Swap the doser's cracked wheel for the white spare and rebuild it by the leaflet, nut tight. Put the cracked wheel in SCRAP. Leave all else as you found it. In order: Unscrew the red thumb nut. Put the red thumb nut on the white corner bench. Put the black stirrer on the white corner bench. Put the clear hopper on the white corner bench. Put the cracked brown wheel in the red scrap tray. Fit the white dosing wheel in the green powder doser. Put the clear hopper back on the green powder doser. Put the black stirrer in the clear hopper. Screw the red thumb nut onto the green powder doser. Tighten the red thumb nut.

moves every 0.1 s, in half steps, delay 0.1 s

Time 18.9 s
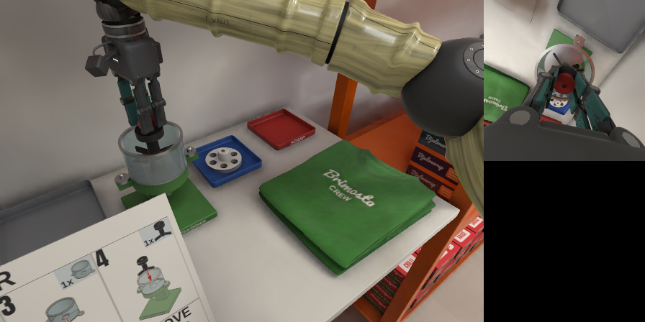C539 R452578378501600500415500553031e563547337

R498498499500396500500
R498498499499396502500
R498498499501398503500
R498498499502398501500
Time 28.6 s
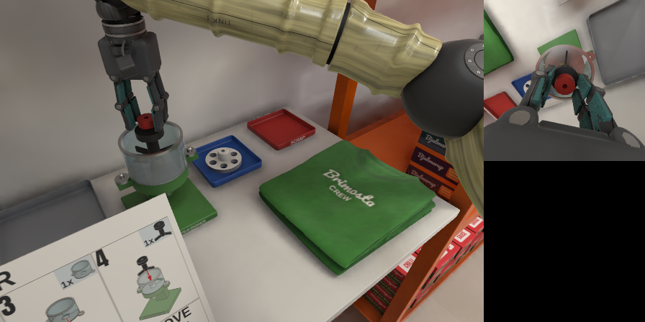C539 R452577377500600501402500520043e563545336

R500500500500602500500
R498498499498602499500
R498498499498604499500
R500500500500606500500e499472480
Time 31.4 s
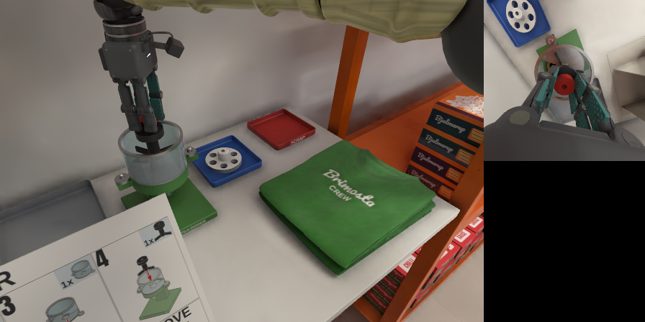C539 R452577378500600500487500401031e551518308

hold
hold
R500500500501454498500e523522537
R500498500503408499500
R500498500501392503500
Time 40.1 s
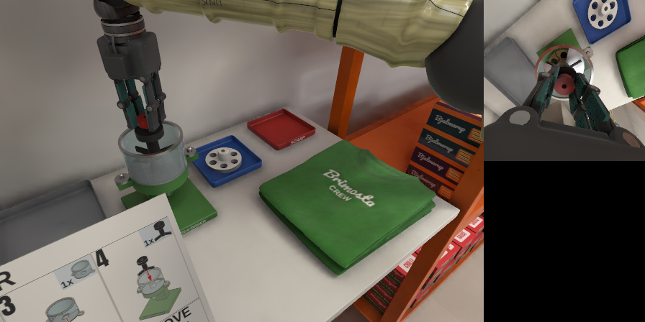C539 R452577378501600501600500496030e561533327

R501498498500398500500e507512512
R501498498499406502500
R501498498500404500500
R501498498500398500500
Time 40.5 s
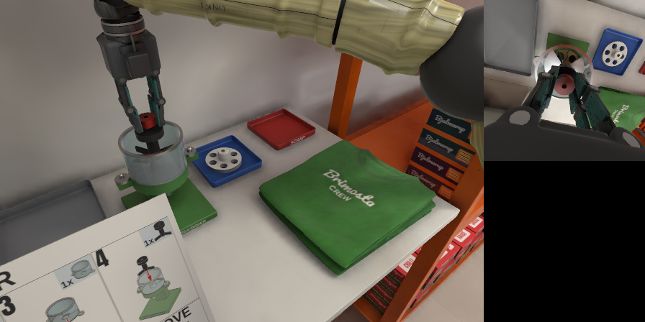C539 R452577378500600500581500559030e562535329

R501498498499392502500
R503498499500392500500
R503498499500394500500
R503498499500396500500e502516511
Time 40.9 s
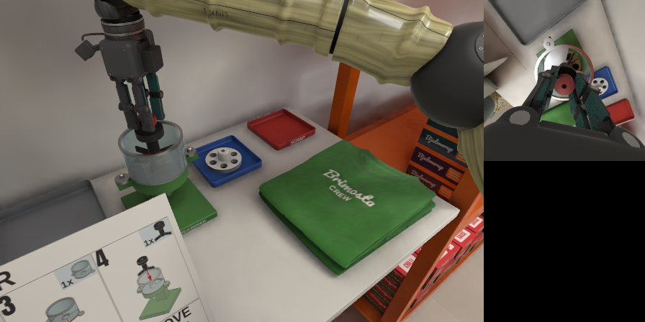C539 R452577377500600500505500600030e563541334

R503498499500396500500
R503498499500396500500
R503498499500396500500
R503498499500396500500
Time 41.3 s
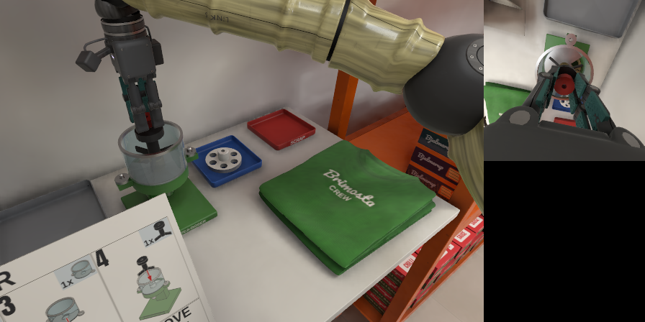C539 R452577377500600500433500574030e563545337

R503498499502398501500
R503498499502398501500
R502498501500396500500
R502498501502396501500
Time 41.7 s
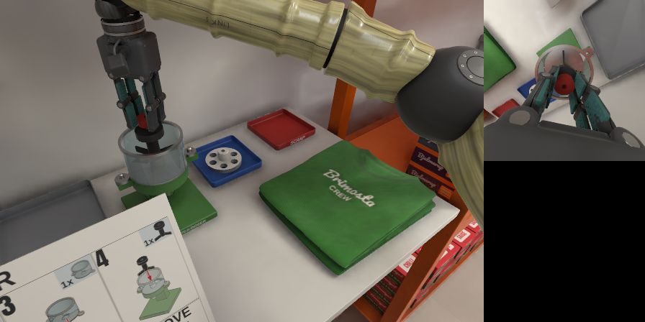C539 R452577377500600500400500505030e562550339

R500498500502398501500
R500500500500398500500
R500500500500404500500
R500498500500440500500
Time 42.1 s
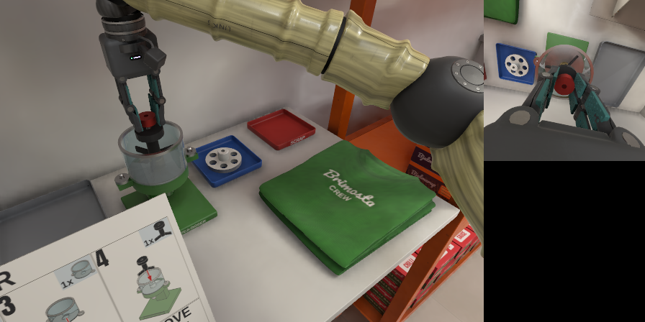C539 R452577377500600500425500434030e562553341

R501492498500478500500
hold
hold
hold
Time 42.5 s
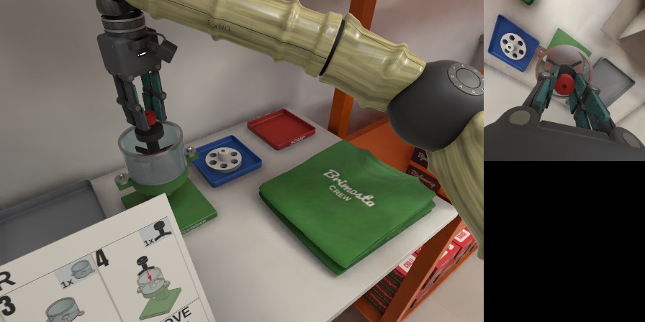C539 R452576377500600500438500422030e562553341

R500490500
R500480500
R498474499
R498478499
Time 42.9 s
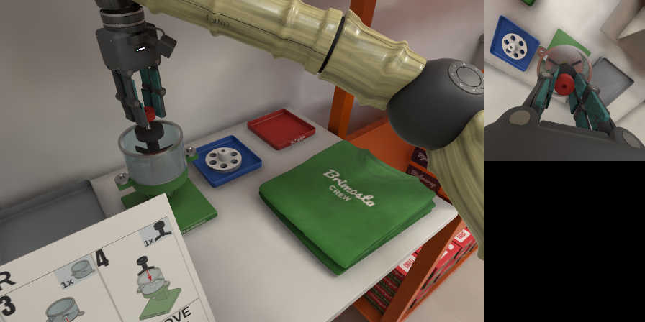C539 R452572377500600500438500422030e561552340

R499486497
hold
R500500500
hold
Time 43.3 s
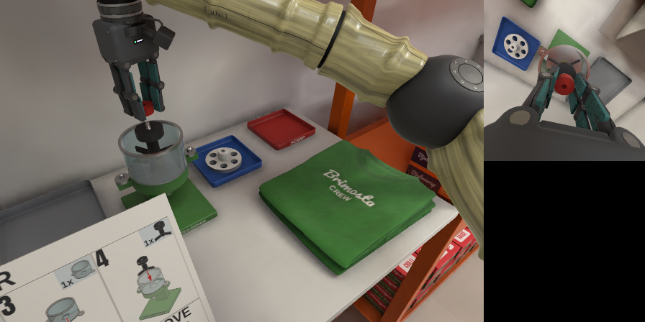C539 R452571377500600500438500422030e560551339

hold
hold
R513500499500508500500
R527500499500518500500
R543502497500528500500
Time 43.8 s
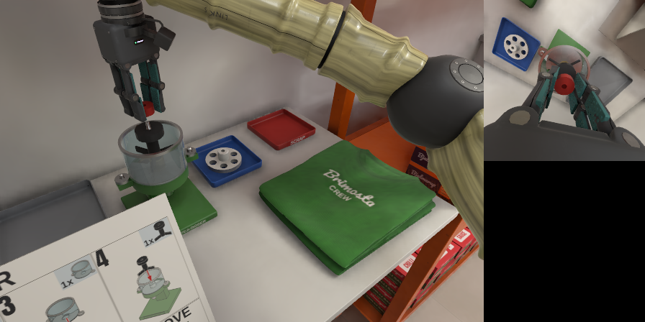C539 R454571377500600500434500425030e564551340

R550504497500534500500e560488511
R551508496500536500500e561472502
R550508497498536499500e560470497
R547512498498536499500
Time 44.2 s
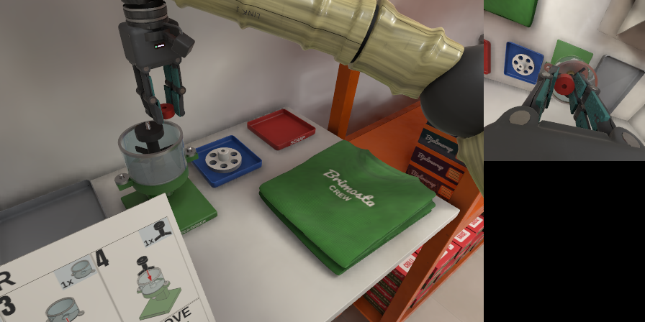C539 R463572377500600501420500441030e574548341

R544516499500538500500
R542520499500538500500
R538518497497538501500
R536522497497536501500
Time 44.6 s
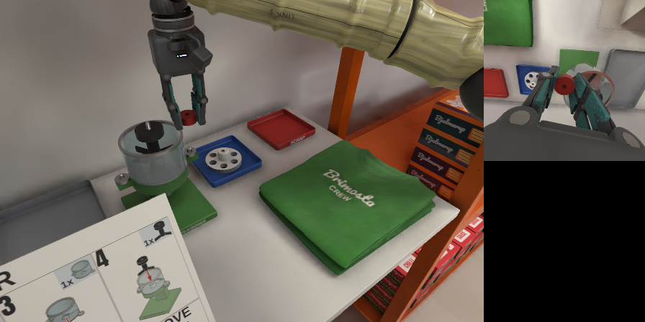C539 R474576376500600501405500469030e588545342

R533526498500536500500
R531528497500538500500
R530530498500538500500
R527534499498538499500
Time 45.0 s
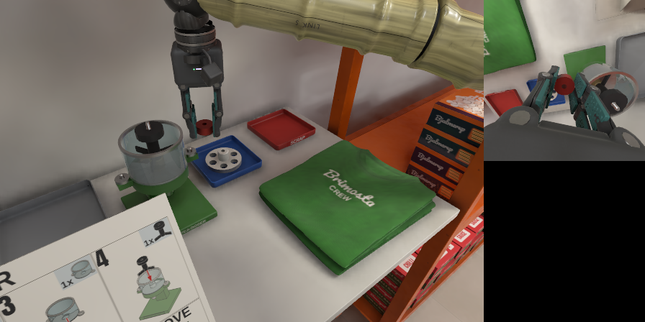C539 R480581376500600501400500493030e595545343

R524536500498538499500
R521538497500536500500
R520538499500536500500
R520540499500538500500
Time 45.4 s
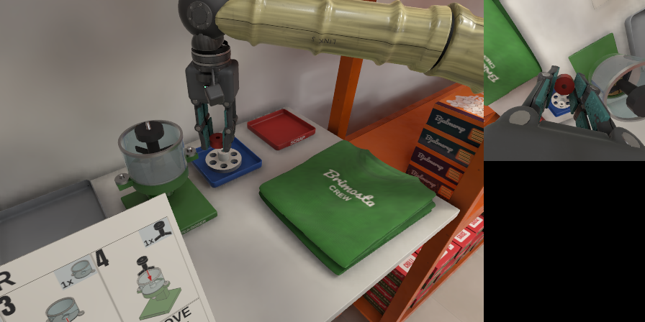C539 R487591376500600501403500525030e603547344

R516544498500538500500
R516544498500536500500
R513546499499536502500
R510548499499538502500
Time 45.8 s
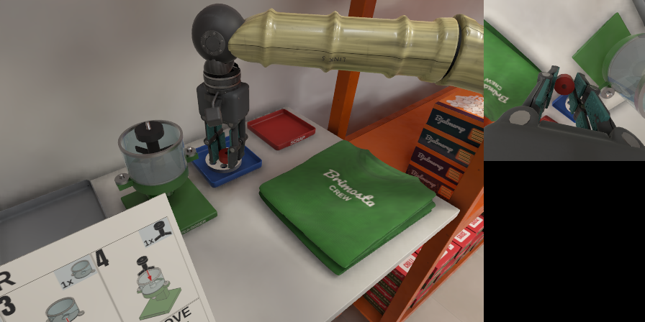C539 R490599376500600501412500548030e606548344

R510550499500538500500
R507550500500536500500
R507552500500536500500
R504556501500536500500
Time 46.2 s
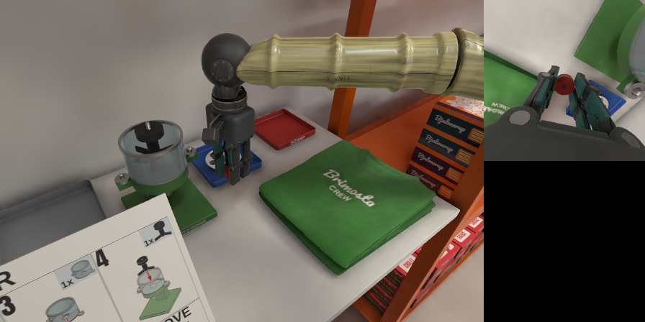C539 R492611376500600500432500573030e609550345

R503558499500538500500
R501560498500538500500
R501562498500534500500
R500562500500524500500
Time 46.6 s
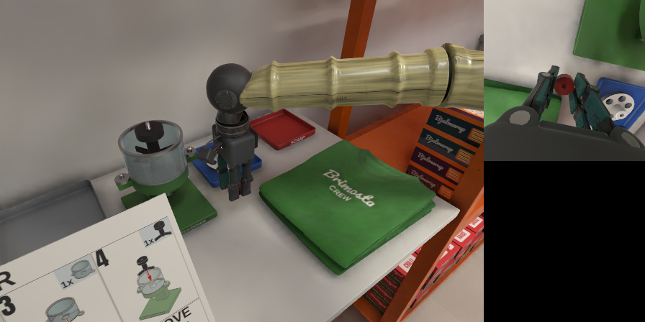C539 R493623376500600501452500588030e609552346

R500556500500512500500
R498542499499504502500
R498526499
R500510500
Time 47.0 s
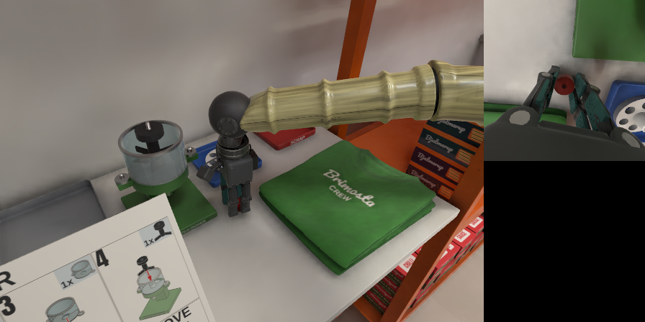C539 R493636376500600500463500593030e608556348

hold
hold
R501500498501500498520
hold
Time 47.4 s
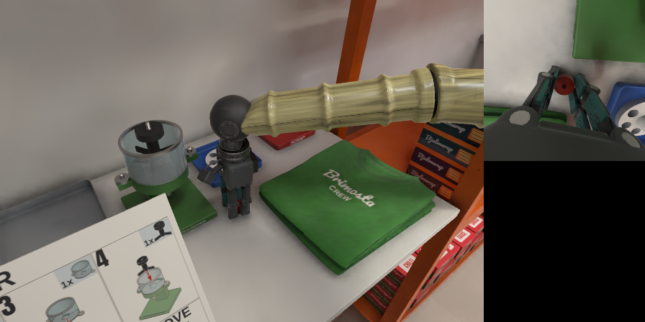C539 R493636376500600500463500593030e609556348

R498500499500500500500
hold
R500500500
hold
hold
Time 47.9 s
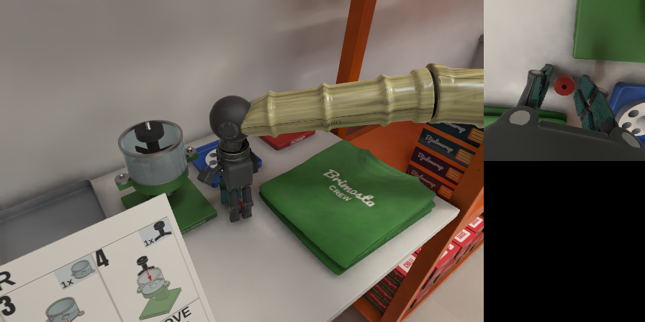C539 R493636376500600500463500593051e608556348

R500486500
R500470500500502500500
R498444499502506504500
R498428499502512508503
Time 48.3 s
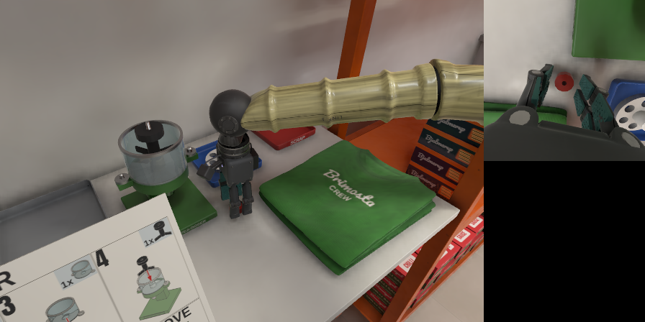C539 R493630376499600501465499594051e609553347

R498420496503520514500
R494422494504526519506
R491426492504528522500
R488428489504528522500
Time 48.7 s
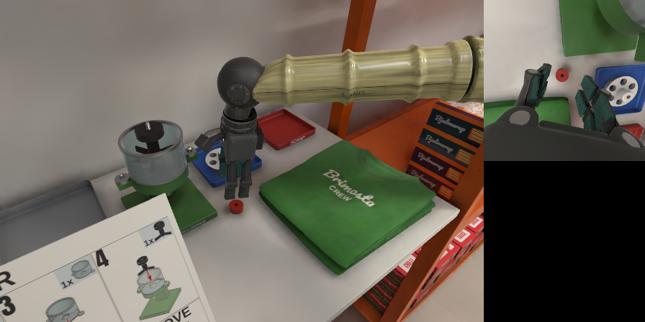C539 R492613375486599505483493598057e617547343

R482432483504530522500
R480436477504530522504
R474440470504528522500
R467446466504528522503
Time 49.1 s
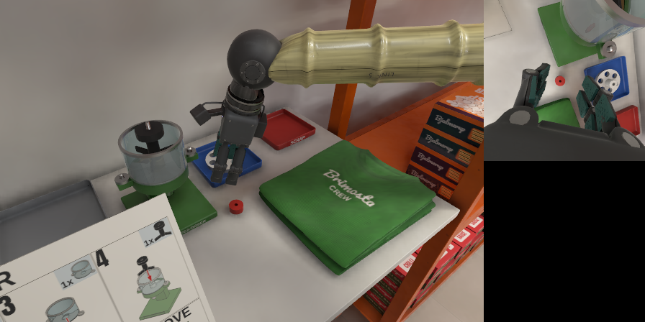C539 R487599370472595513506488599061e622540338

R460452463504530522500
R456454465504528522500
R452456478504528522500
R452456492504530522505
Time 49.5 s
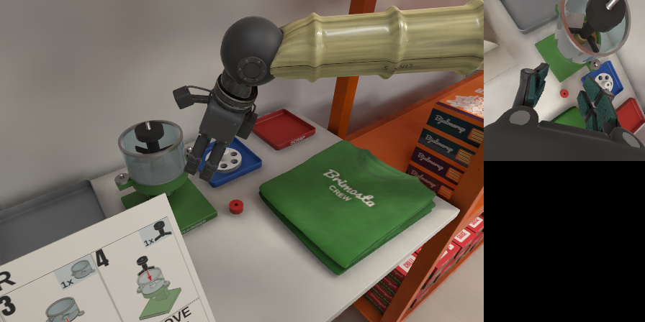C539 R478589364461589524530488595064e620532333

R450456503504528522500
R452456511504528522500
R451456520504530522500
R449456526504530522505
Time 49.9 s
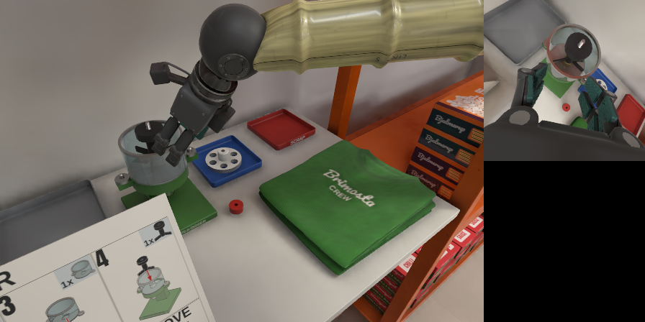C539 R469581365454582534549491587069e615527329

R448456530504528522500
R452458533505526521500
R464468529506522516500
R475478519504514512500
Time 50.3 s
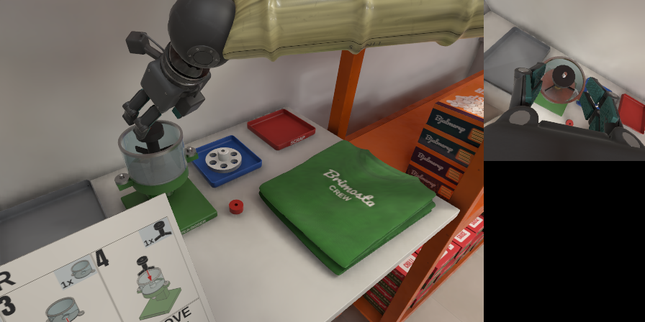C539 R458572372451574546567498574074e606521325

R489488509
R498498503502502501500
hold
hold
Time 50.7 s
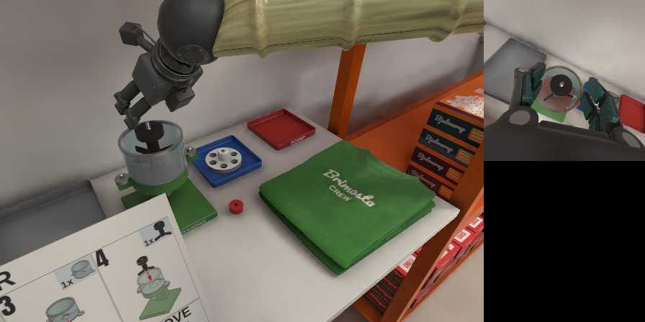C539 R456570373450571550570500571074e603519323

hold
hold
hold
R497512505
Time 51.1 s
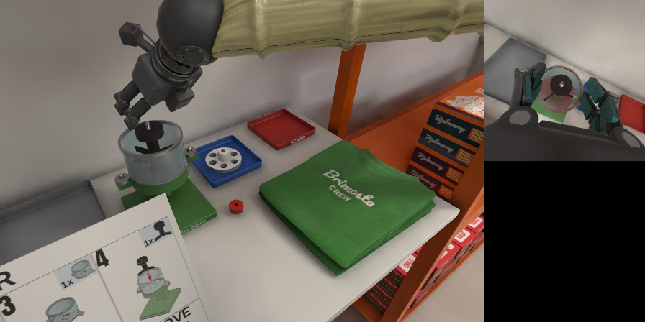C539 R456570374450571550570500571074e603519323

R491526510
R483544518
R479552520
R484544516
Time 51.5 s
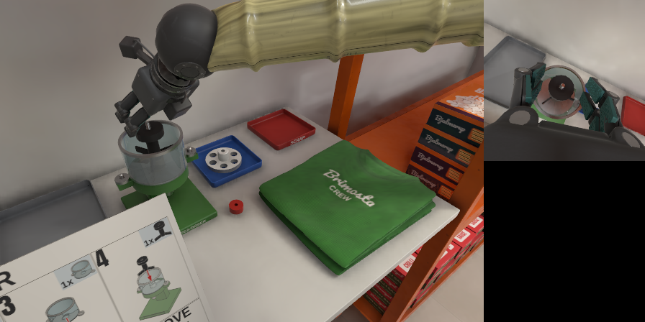C539 R453577376450571550570499571074e601521325

R491528510
R495512504
hold
hold
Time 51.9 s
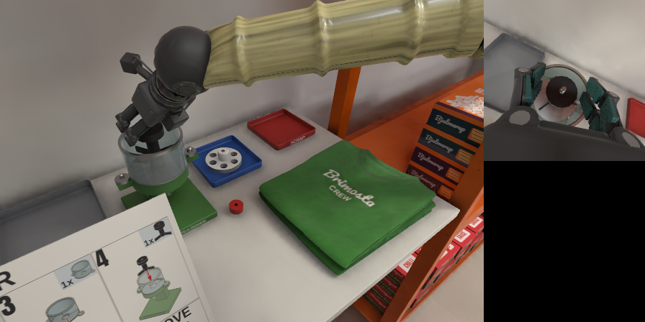C539 R451582378450571550570500571074e598523327

R501498498500502500467
hold
hold
hold
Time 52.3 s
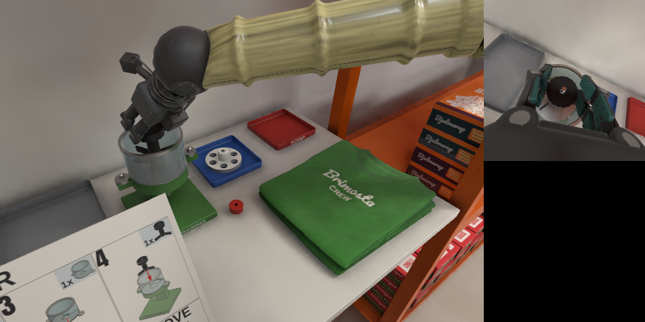C539 R452582378451571550571500571052e597523327

hold
hold
R500492500
R500480500
R500464500
